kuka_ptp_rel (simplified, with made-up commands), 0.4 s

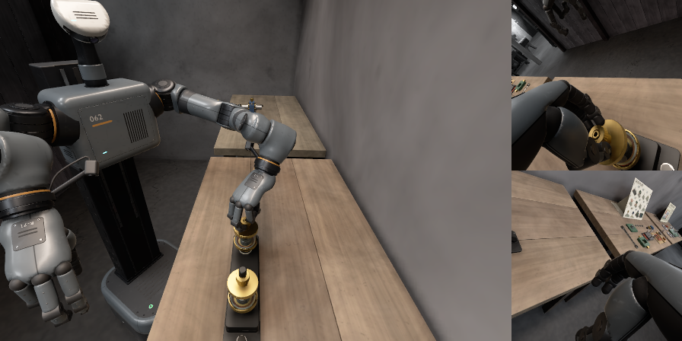R joints 85 104 -78 113 -103 68 -121, 531 -347 199, 0 0 -100, 90 -43 0, 62, tips 17 7 124, 27 86 125, 6 86 125, -13 40 67. L joints 73 30 -47 70 98 -80 -47, 635 -14 144, 1 0 -100, 10 100 0, 23, tips 17 -27 123, 25 -67 124, 6 -68 124, -13 -40 59. Torso joints 635. Base. Camera 890 -379 564, -45 72 -52, 84 54 2

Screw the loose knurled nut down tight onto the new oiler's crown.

R: PTP_REL {A1 -0.11, A2 0.10, A3 -0.08, A4 -0.18, A5 0.11, A6 -0.26, A7 -0.23}
R: GRIP(62.6)
L: PTP_REL {A1 -4.42, A2 9.98, A3 -8.05, A4 23.56, A5 -26.85, A6 14.85, A7 57.71}
L: GRIP(25.0)
